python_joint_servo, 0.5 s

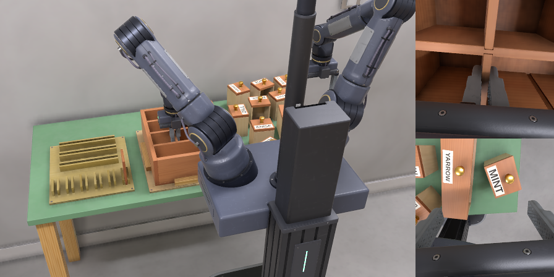R joints 6 3 5 126 -26 53 14, 320 -256 245, 0 0 -100, 1 -100 0, 110. L joints 28 34 21 124 -61 36 42, 364 256 95, 0 0 -100, -1 -100 0, 8. Torso joints 576. Base. Camera -1039 509 1147, 78 -21 -59, -26 -97 0
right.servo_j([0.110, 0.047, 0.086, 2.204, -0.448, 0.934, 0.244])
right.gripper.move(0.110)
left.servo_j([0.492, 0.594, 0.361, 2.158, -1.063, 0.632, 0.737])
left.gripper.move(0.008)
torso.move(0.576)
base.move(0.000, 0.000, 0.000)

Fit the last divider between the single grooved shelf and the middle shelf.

right.servo_j([0.110, 0.048, 0.086, 2.204, -0.448, 0.933, 0.244])
left.servo_j([0.498, 0.578, 0.374, 2.157, -1.040, 0.645, 0.716])
left.gripper.move(0.028)
